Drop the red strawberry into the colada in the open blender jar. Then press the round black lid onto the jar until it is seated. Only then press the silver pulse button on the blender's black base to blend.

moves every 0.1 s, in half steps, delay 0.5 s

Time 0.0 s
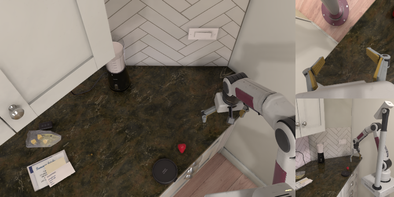C563 R564817388500600500401500488144

hold
R494496496
R487492490502502499481
R469482478502504499500
R450472465504508498466
R429464450504508498500
R412460438504510500468
R402462429503510501500
R396468425503510503476
R391476423503508503500
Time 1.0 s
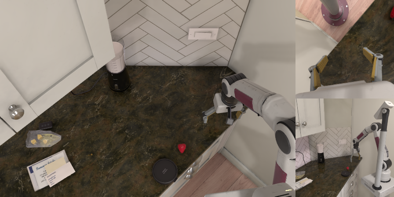C563 R562815386500600501401500490121

R390486421503508503500
R393496424503508501500
R402504429501510502500
R418508441501508502500
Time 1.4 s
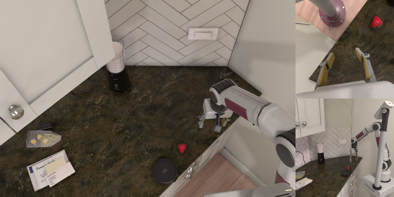C563 R548809376501600503400501495076

R440508456502506504500
R462506473501504502500
hold
R491502495
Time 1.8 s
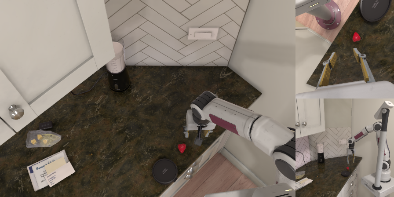C563 R531807364501600506400501500064

hold
hold
hold
R498512501
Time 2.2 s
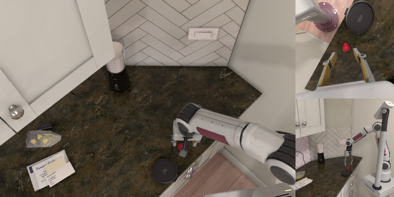C563 R522808357501600507400501503064

R499526503
R500546504501502502500
R500560504
R500560504
R499550503
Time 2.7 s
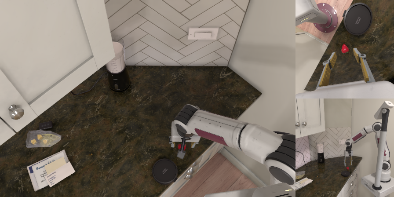C563 R521808357500600507400500503064

R501530502
hold
hold
R500502500500500500464
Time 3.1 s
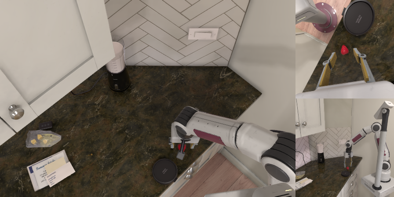C563 R521815358500600507400500504064

hold
hold
hold
hold
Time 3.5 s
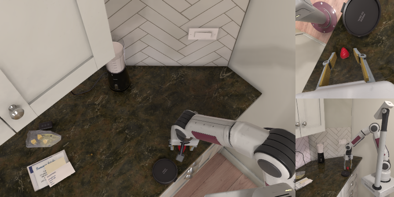C563 R521820358500600507400499504064

hold
hold
hold
R498486501499506503500
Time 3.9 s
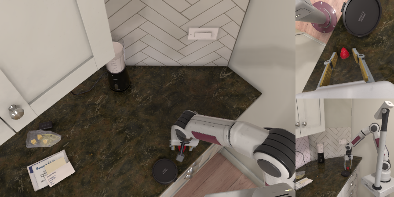C563 R521821358500600507400499504033

R499468503499512507500
R493440505497526514500
R489416509494538522500
R480396519493550529500
R473382529491556534500
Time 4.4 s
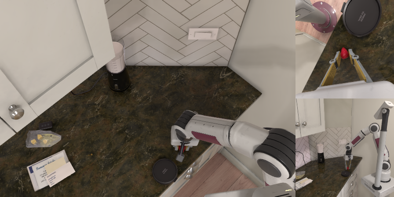C563 R521821358500600507400499504030

R463376540490560537500
R455374548491560539500
R448378557491558539500
R442382564491556539500
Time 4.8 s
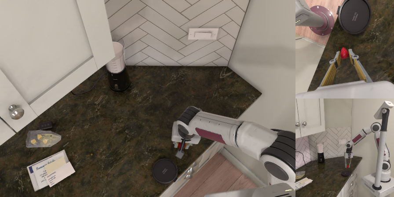C563 R520811359493600506402492519030

R438388572491552539500
R435392576488552538500
R432396579488550538500
R430400585488548538500
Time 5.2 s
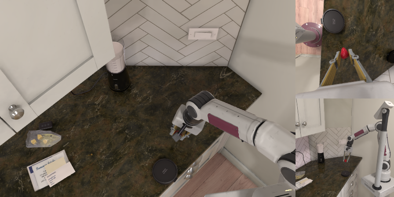C563 R514792365475597506416475549030

R426406586488548538500
R425408589487546536500
R424414591485546537500
R421416595486546539500
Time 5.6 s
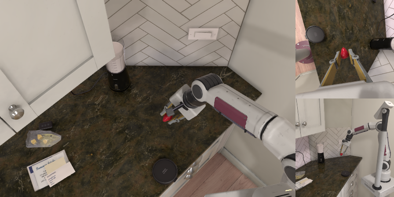C563 R505774376458590510441464572030

R420424597484546539500
R417430601482548540500
R414440604481548541500
R413450607481550543500
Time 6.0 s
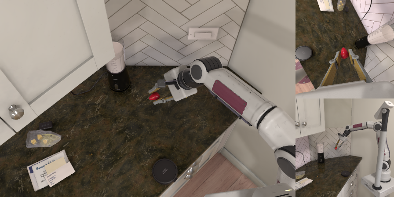C563 R493759390445582517469461587030

R411466608480550544500
R411482608478552546500
R418502603478550544500
R428514590478546540500
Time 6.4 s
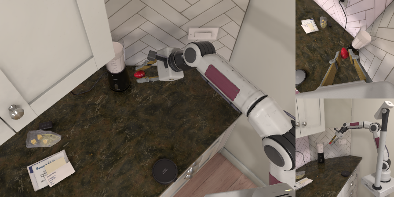C563 R481747405435571525499467594030

R445520569481538532500
R462520549486528523500
R479514527491518515500
R490508513
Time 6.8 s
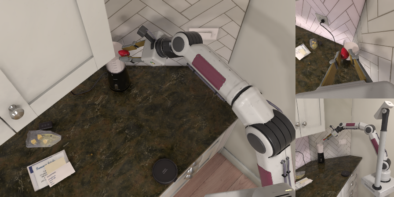C563 R467742422428559536531482593030

hold
hold
hold
R500502500500500500529
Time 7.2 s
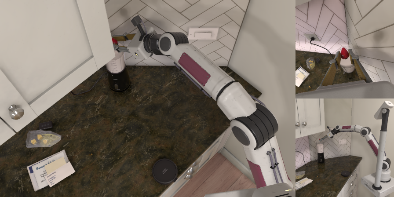C563 R458745433427551545551498586030

hold
R500500500
hold
hold
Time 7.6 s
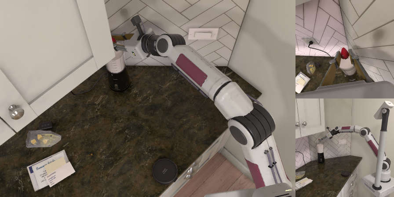C563 R457745434427550546554500584030

hold
hold
hold
hold
hold
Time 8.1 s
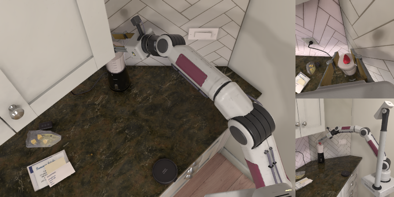C563 R457745434427550546554500584059

hold
hold
hold
hold
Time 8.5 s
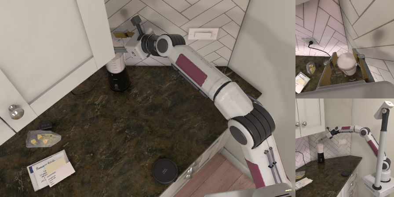C563 R457745434427550546554500584059

hold
hold
hold
hold
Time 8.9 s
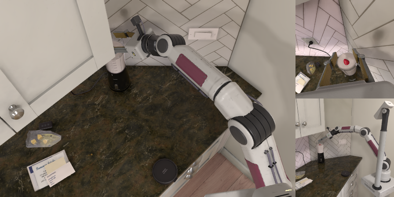C563 R457745434427550546554500584059

hold
hold
hold
hold
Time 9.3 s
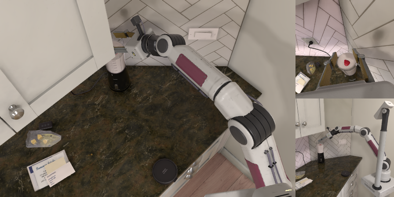C563 R457745434427550546554500584059

hold
hold
hold
R507494491503502501500
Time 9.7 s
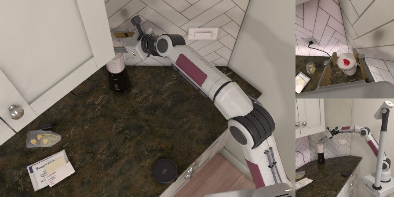C563 R457745434427550546554500584059

R518488477504506505500
R533480451505510507500
R550476429507516510500
R562484406505518511500
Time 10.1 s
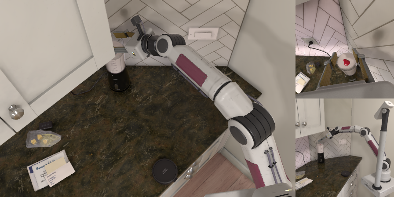C563 R457745434427550546554500584059

R570496389502520510511
R571514380501520508500
R569530377499522507521
R563546377498520505500
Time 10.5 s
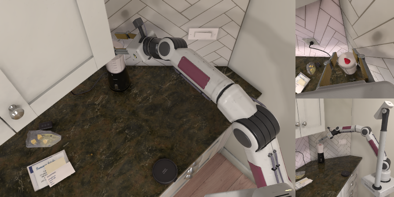C563 R460744430427548549556500583059

R561556378495520504509
R558566382494520501500
R554574383494520501508
R551582385492520497500
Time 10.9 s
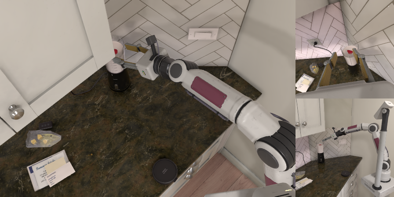C563 R471743413430542558565502576076

R549588385492518497509
R545588387491518495500
R543590388491518495509
R541590389491518493500
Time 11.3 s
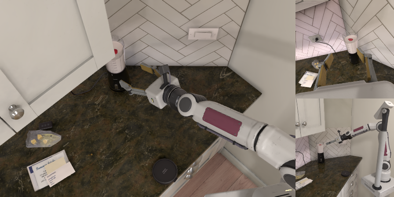C563 R480750393436541565573505568093

R540592389491520493509
R539592392489520494500
R539594392488520492506
R538596395487520490500
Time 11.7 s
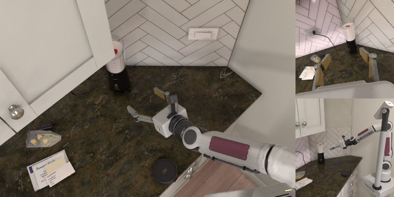C563 R487763375443544570579507560110

R536600397489522489500
R534604403488524488500
R532608408488526488500
R529610420490528487500
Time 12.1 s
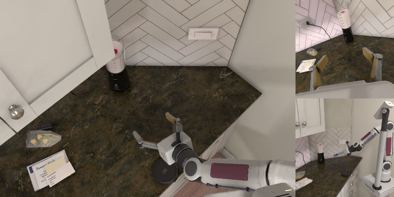C563 R494777358452549573586507551128

R523608436491528489500
R515592454493524490500
R510570472495520493500
R505542487
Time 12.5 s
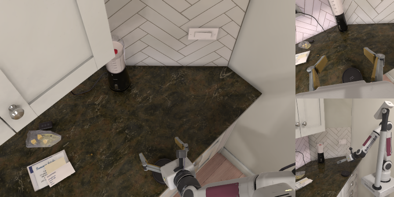C563 R500793342464555575592505540131

R502522495
hold
hold
hold
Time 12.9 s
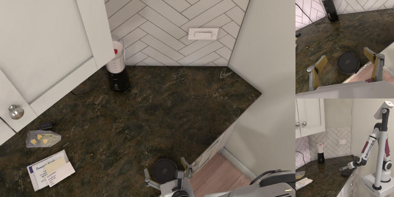C563 R503809332479560577596501526131

hold
R500506504
R499516509499500498500
R497530514499502498500
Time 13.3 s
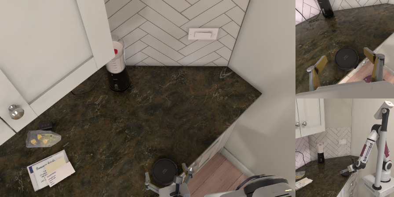C563 R504812331482561577597500522131

R496540517
R497540512
R499534509
R499522503
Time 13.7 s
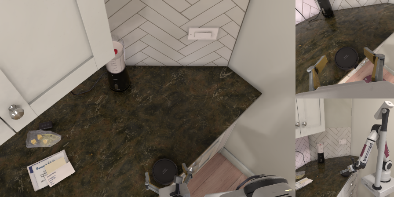C563 R504813332482561577597500522131

hold
R500504500
R500502500498500501460
hold
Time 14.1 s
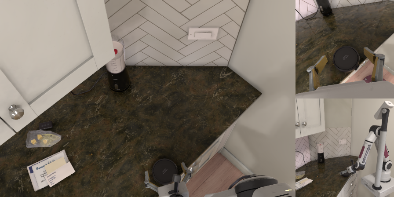C563 R503819334483561577598499522131

hold
hold
hold
hold
